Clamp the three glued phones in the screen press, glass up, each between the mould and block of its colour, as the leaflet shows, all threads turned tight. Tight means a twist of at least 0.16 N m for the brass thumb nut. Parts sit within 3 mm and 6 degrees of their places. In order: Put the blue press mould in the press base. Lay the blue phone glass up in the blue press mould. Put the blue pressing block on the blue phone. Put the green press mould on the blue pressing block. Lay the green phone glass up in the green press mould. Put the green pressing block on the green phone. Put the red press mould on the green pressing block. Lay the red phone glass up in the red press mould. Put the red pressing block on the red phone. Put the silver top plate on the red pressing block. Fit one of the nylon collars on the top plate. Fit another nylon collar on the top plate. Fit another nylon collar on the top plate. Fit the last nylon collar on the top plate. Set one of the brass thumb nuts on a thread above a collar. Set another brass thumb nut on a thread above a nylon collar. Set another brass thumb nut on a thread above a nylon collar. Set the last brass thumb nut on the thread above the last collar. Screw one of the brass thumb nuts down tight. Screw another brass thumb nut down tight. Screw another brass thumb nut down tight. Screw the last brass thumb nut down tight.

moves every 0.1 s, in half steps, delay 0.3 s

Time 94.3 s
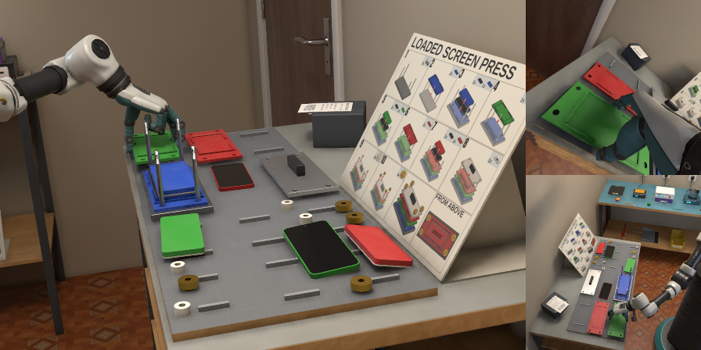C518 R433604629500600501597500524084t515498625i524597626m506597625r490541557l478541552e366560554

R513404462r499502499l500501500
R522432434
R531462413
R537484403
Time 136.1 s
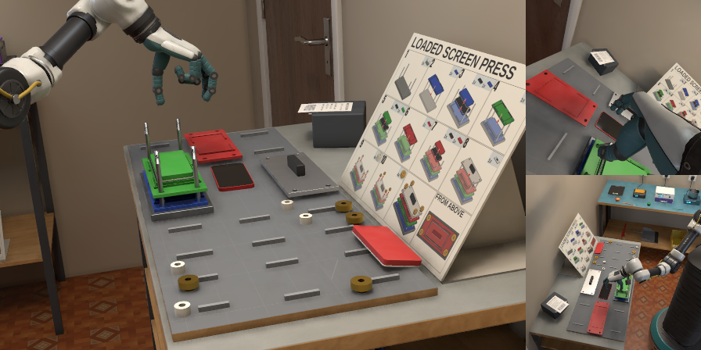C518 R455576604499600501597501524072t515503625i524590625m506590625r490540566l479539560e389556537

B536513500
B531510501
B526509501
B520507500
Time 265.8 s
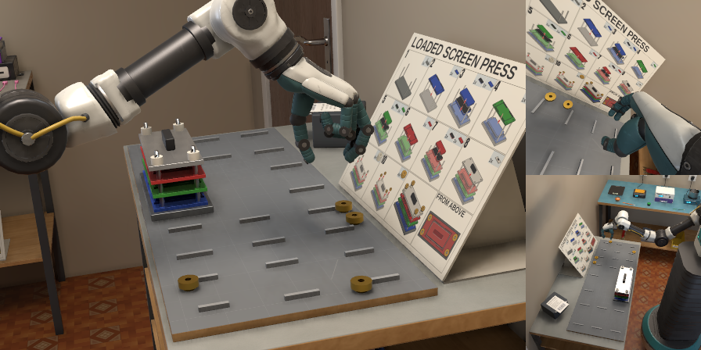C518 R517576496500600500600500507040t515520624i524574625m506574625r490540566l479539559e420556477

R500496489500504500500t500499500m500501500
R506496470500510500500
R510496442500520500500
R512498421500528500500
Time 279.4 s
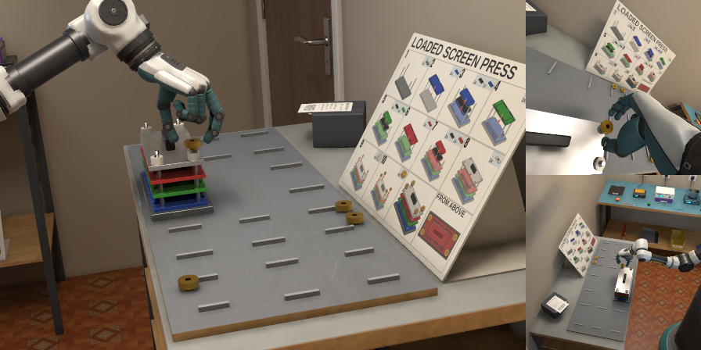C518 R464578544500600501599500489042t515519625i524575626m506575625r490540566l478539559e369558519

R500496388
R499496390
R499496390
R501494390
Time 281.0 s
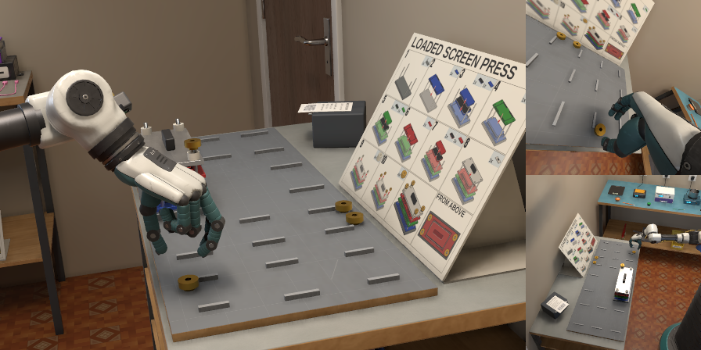C518 R466599475500600501599500489042t515519625i524575626m506575625r490540566l478539560e364553454

hold
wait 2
R497506501
R499516502
R499526502
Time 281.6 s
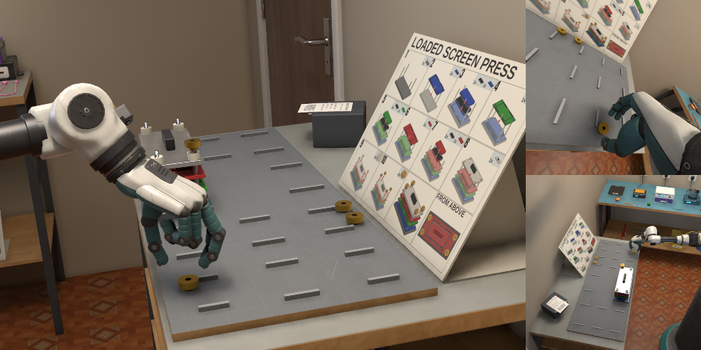C518 R466601475500600500599500489042t515519625i524575626m506575625r490540566l478539560e363555456

R499530502
R497528501
R500518500
R497508501
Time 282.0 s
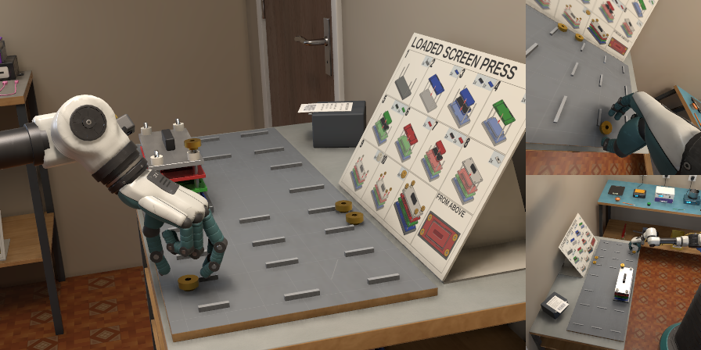C518 R466606475500600500599500489042t515519625i524575626m506575625r490540566l478539560e363557458

hold
hold
hold
hold
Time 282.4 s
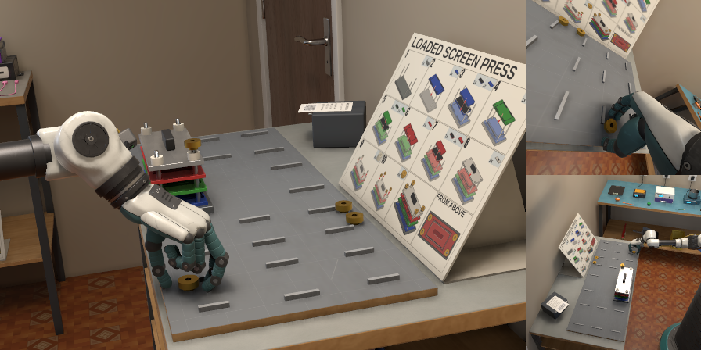C518 R466610475500600500599500489042t515519625i524575626m506575625r490540566l478539560e363558460

Rt500512500i500487500m501488500
hold
Rt500512500i500488500m500487500
Rt500502500i500499500m500494500
Rt500505498i499497498m500498498
Rt501512496i499494498m500496497r500500498l501500498
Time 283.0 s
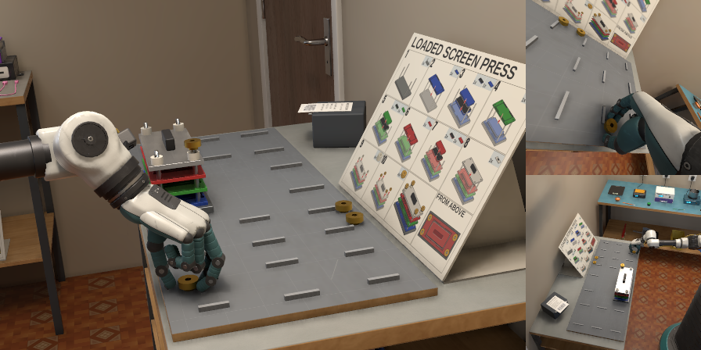C518 R466610475500600500599500489024t515527625i524565626m507566626r490540566l478539560e363558460

R499498502t502519494i499491497m499494496r500500497
Rm499492497r500500497l501500497
Ri498491497m499491497r500500497
Rr500500497l501500497
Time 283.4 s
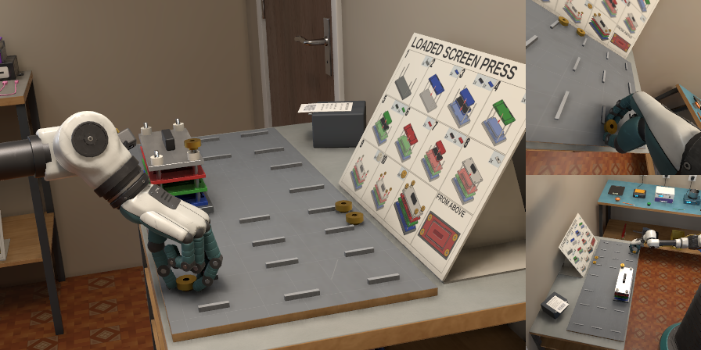C518 R466610475500600500599500489021t515528624i524563625m507564625r490540565l479539559e363558460

Rt501512497i499494498m500494498r500500497
Rr500500497l500500498
Rr500501497l500500498
R497490501l500501498
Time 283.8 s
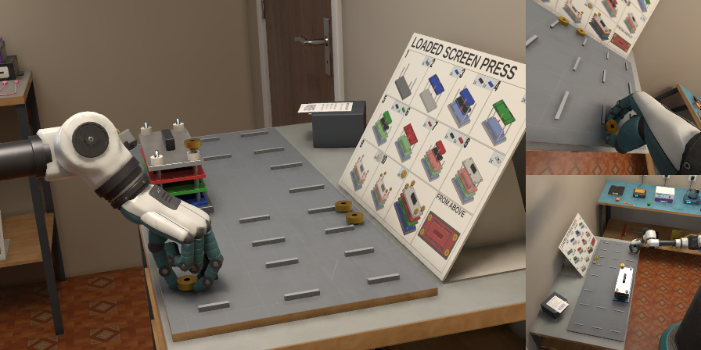C518 R466610475500600500599500489019t515529624i523562625m506564625r490540561l479539556e363558460

R497480501
R498462499r500501498l500501499
R497442501
R497422501
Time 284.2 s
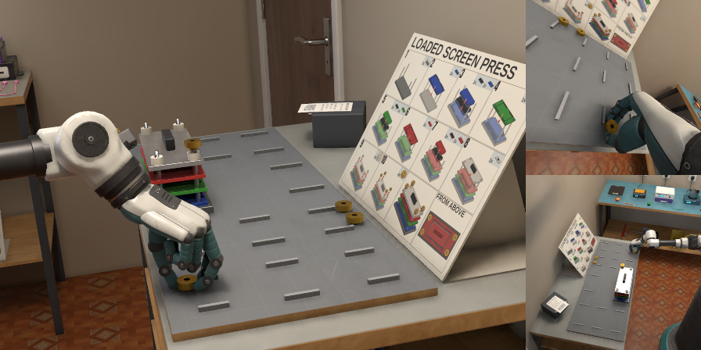C518 R466609475500600500599500489020t515528624i524562625m506564625r490541558l479540553e363558460

R497404501r499501499l500501499
R496396509500498500500t501513496i499493498
R493398523500494500500t501514496m500493497r500501499
R488416547499486502500t501515496r500501500
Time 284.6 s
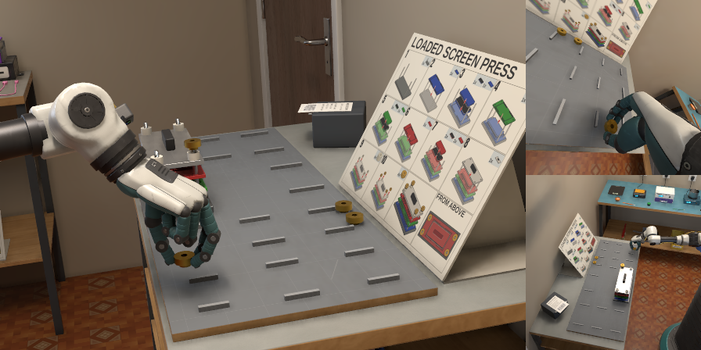C518 R466599475500600500599500489020t515528624i524562625m506564625r490542556l478541552e364554455

R482438572499478502500t501517495i498492498m500492497
R476464592500474500500i498491498
R476484598500472500500
R475494600502470501500
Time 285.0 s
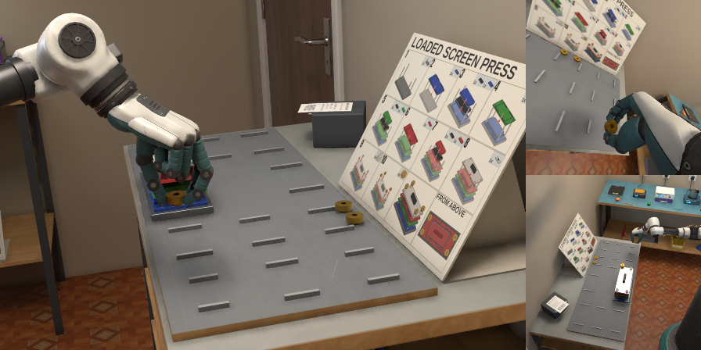C518 R465579479500600500600500494020t515529624i524562625m506564625r490543556l478542551e367547449

R474498602502470501500
R474498602500470500500
R474496602500470500500
R474496602500470500500
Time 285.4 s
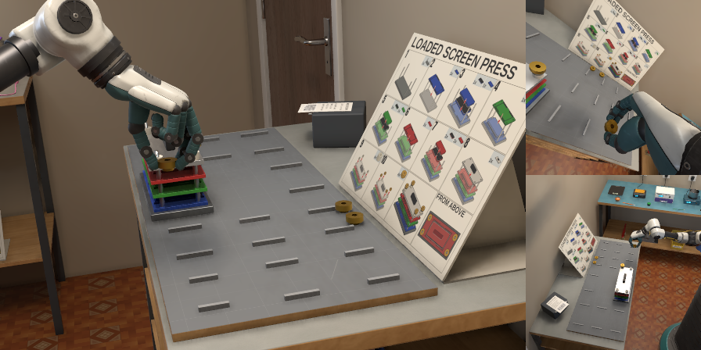C518 R460575499500600500599500514019t514529624i523562626m507564625r490543556l478542551e369554461

R473496599500470500500
R475496595500472500500
R476496587500474500500
R481496570500478500500t503517495
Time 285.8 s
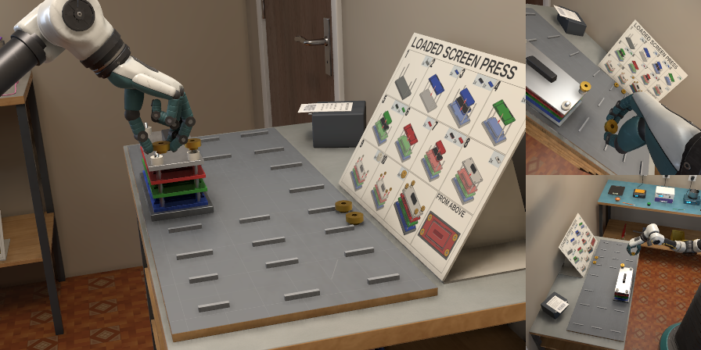C518 R455575520500600500593500536019t514529624i523562626m507564625r490543556l478542551e368562480

R486496546502486501500
R492496525502492501500
R494498509
R497496503501500498500t502512497i499494498m499494498
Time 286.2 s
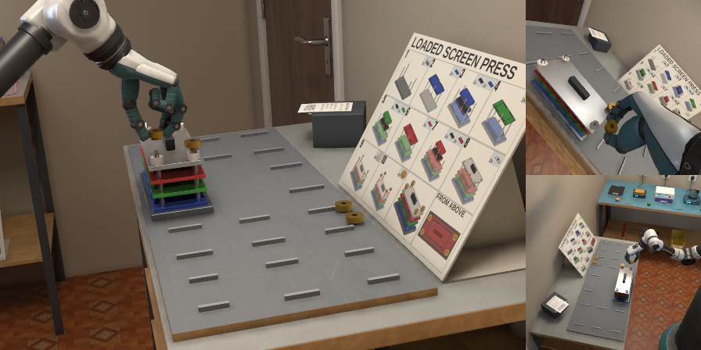C518 R451575539500600500585500553019t514529624i523562626m507564625r490543556l478542551e367565497

R496496500
hold
hold
hold
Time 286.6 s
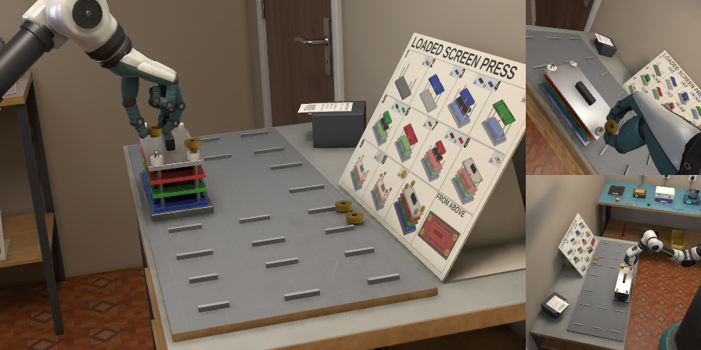C518 R450575542500600500583500556020t515529624i524562626m506564625r490543556l478542551e367565499

hold
R498508499
R496520500
R496528500
R496526500
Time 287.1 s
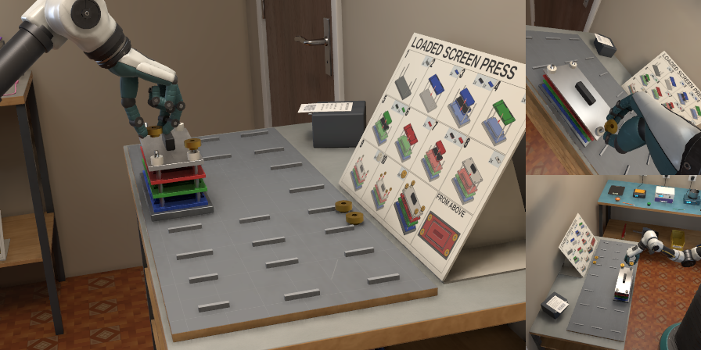C518 R450575542500600501583500556020t515528624i524562626m506564625r490543556l478542551e367565499

R497520501
R497512501498504499500
R497502501498526499500
R497500501500550500500
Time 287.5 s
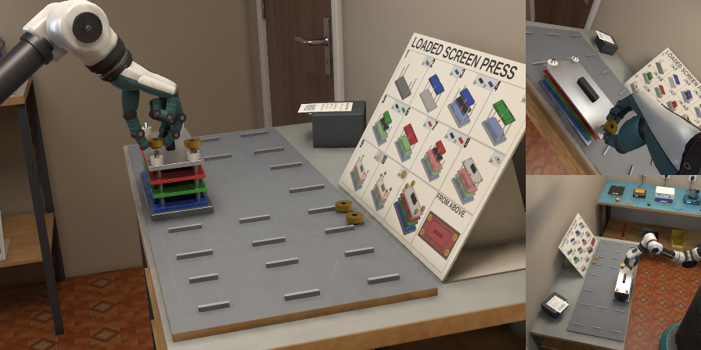C518 R450580542500600501583500556020t515528624i524562626m506564625r490543556l478542551e365566498

R497500501500562500500t501514496i499493497m500493497
R498498499500564500500t501516496i499492498
R498498499499564502500t502517495i499491497m500492496
R498498499499560502500
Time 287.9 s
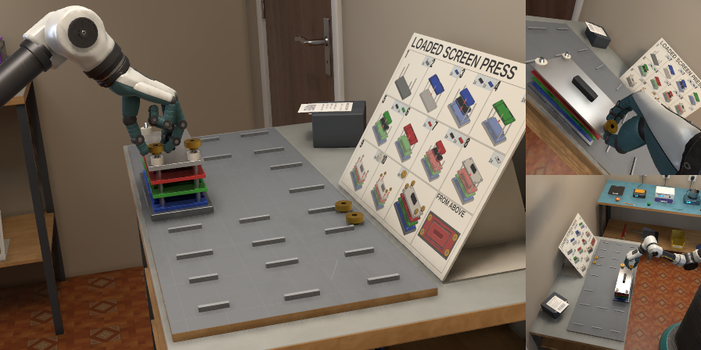C518 R450582542500600500592500540020t515528624i524562626m506564625r490543556l478542551e362568503

R496498500498538499500
R496498500i498492498m500492497
hold
hold
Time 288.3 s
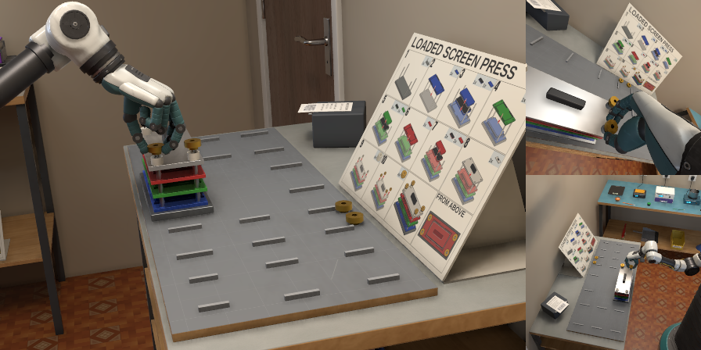C518 R450582542499600501600501495019t514529624i524561625m506564625r490543556l478542551e359567514

hold
Rt501509498i499496499m500496499
Rt499500500i501500500m500499500
Rt500498500i500502500m500502500
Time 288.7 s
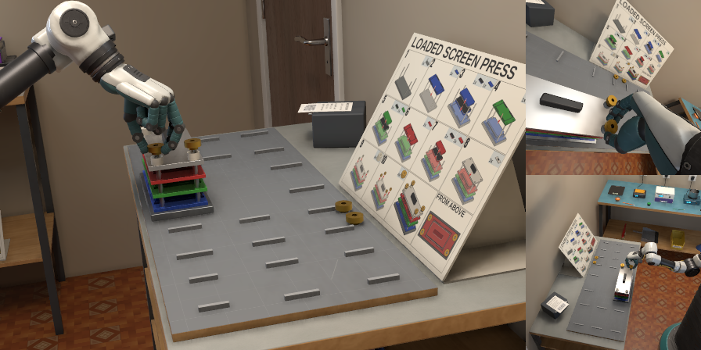C518 R450582542500600500599500489020t514528624i524562626m507564625r490543556l478542551e358567516

Rt500496500i500504500m500504500
Rt501491500i500512500m500510500r500499502l500499501
Ri499511499m500508500r500497503l501497503
Rt501496500i499506500r500498506l501498505
Ri500501500m499501500r500499504l500499503
R497492501l500500502
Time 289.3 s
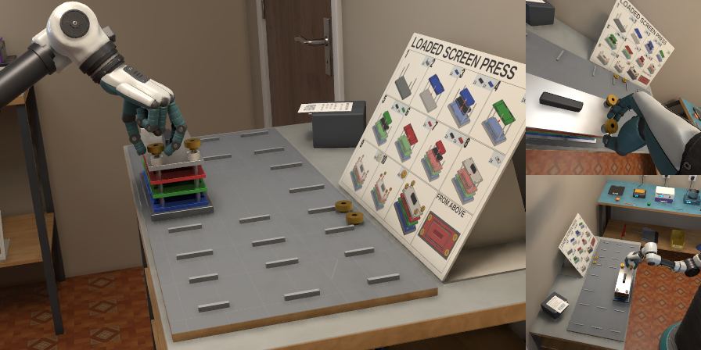C518 R450583542500600500599500489035t514522624i524571626m507572625r490542557l478541552e358567516

R498484499r500500502l500500502
R498470499l501500502
R497452501r500500502
R497448501r500500502l501500502
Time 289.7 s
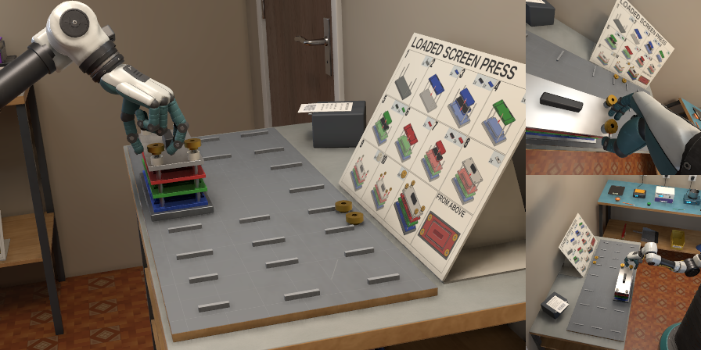C518 R449582542500600500599500489040t515519624i524574626m506574625r490540562l478539556e358567516

R497458501r500500502
R497472501r500500502
Rl500500501
hold
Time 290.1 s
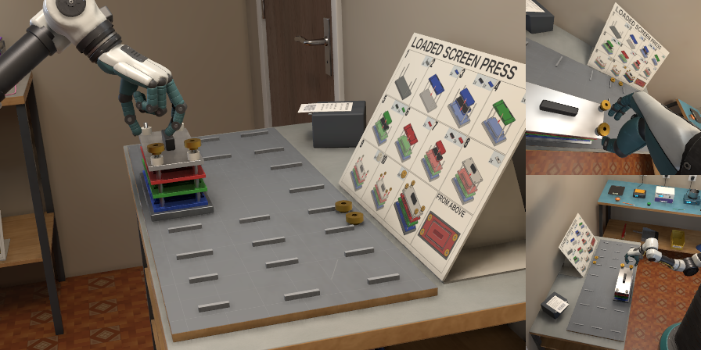C518 R450573542500600500599500489040t515519624i524574626m506574625r490540564l479539558e361565517

hold
B501497501
B505488506
B511476512
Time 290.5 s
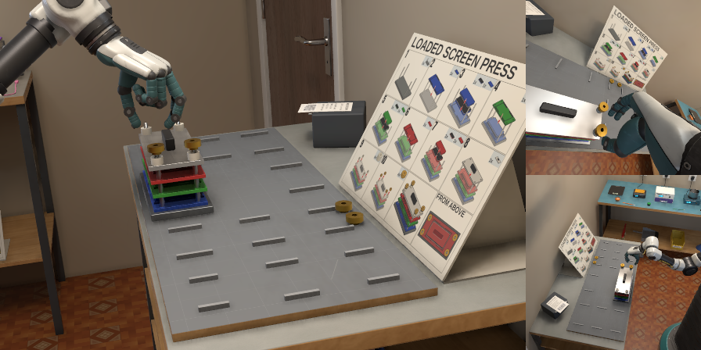C518 R450571542500600500599500489040t515519624i524574626m506574625r490540566l479539560e362564518

B517464518
B521454523
B524448526
B526445527
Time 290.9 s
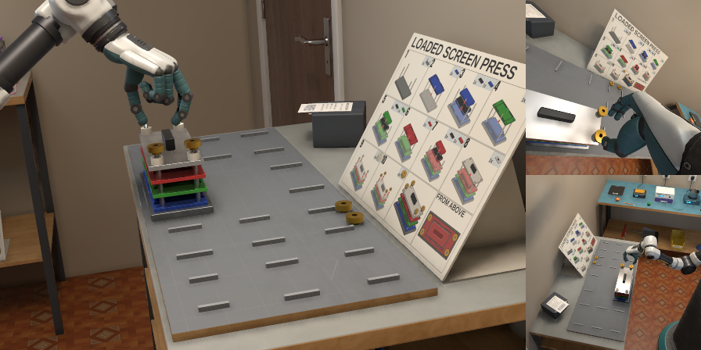C518 R454570542501600500600499492040t515519624i524574626m506574625r490540566l479539560e367564516

B527444528
B525448526
B521454524
B517463519
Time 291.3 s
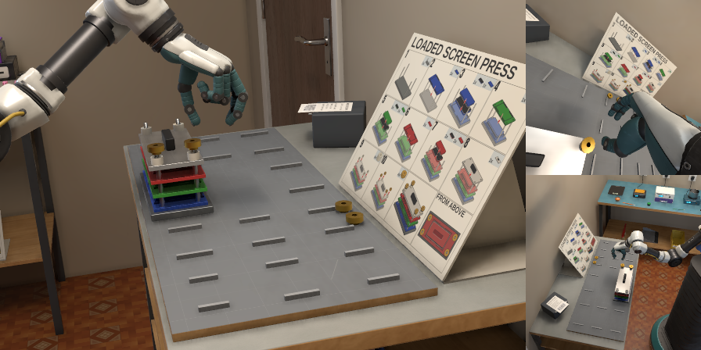C518 R477572541500600500600500500040t515519624i524574626m506574625r490540566l479539560e389564510

R488492502 B512473514
B507485507
hold
hold
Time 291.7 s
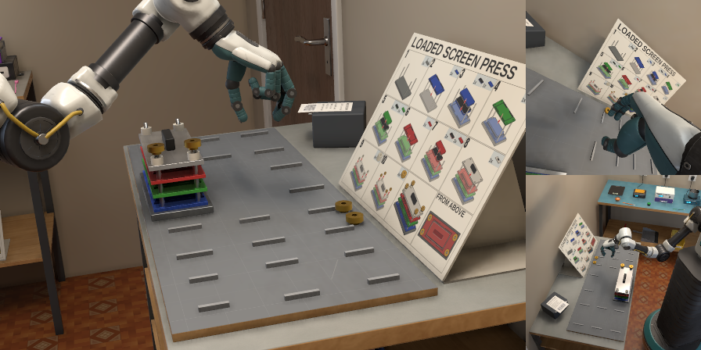C518 R494572543500600500600500506040t515519624i524574626m506574625r490540566l479539560e409564506

hold
hold
hold
hold
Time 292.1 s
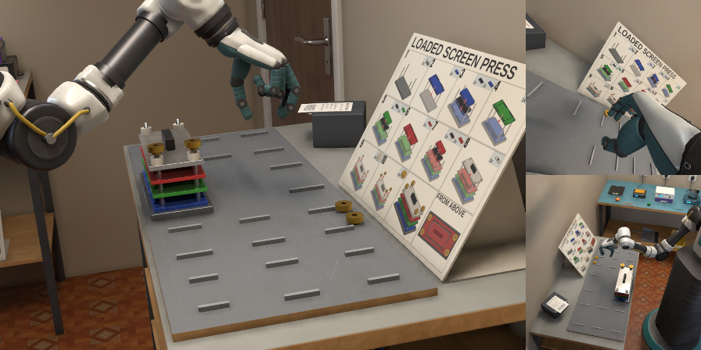C518 R494571544500600500600500507040t515519624i524574626m506574625r490540566l479539560e412564506

hold
hold
hold
R507496494t500499500i500501500
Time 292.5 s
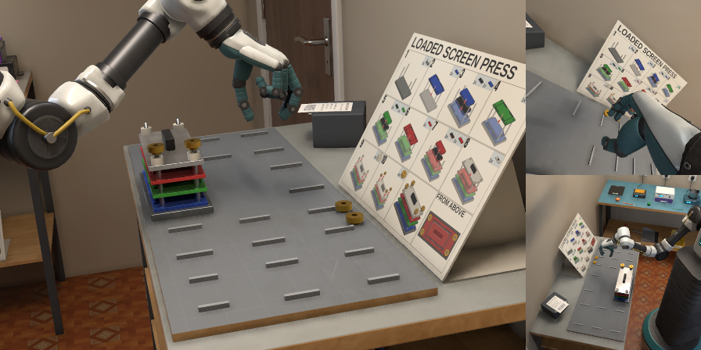C518 R495572544500600500600500507040t515519624i524574626m506574625r490540566l479539560e413564505

R522498483
R548496467
R566496453
R581496444
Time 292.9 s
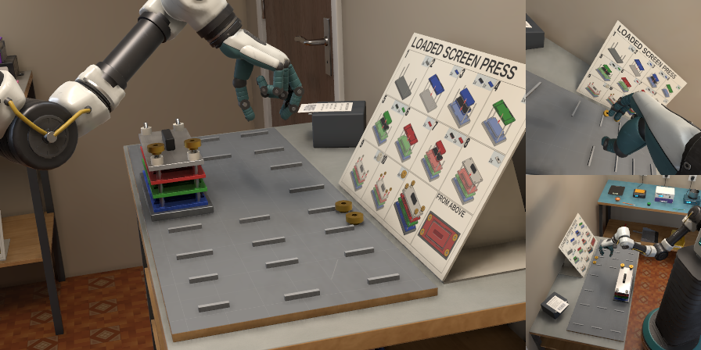C518 R496571543500600500600500507041t515519624i524575626m506574625r490540566l479539560e414564504

R584498441
R581508442
R575526446499502497500
R554558461
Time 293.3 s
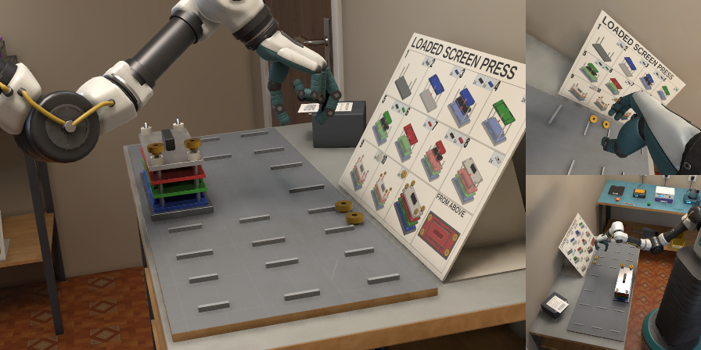C518 R512572533499600500600501507041t515519624i524575626m506574625r490540566l479539560e424560496

R530584478
R510596491
R501590498
R495564502
